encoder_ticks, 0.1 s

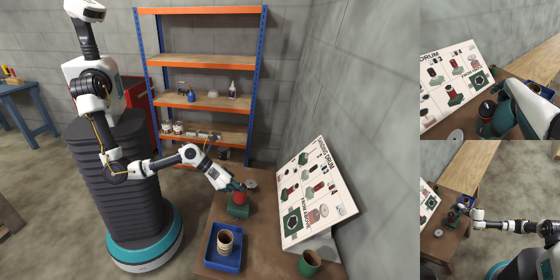R joints 8 26 97 -9 -57 103, 551 -445 156, 72 17 -67, 23 -97 1, 52, tips 15 1 124, 15 93 125, 6 43 74, -10 39 65, -21 39 59. Torso joints 411. Base. Camera 355 -983 717, 13 83 -54, 99 -16 -1
2140,2348,3155,1948,1395,3218,52,15,1,124,15,93,125,6,43,74,-10,39,65,-21,39,59,411,0,0,2048

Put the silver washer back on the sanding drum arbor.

2187,2252,3197,1849,1293,3205,53,15,1,124,15,93,125,6,44,73,-10,40,65,-21,39,59,411,0,0,2048
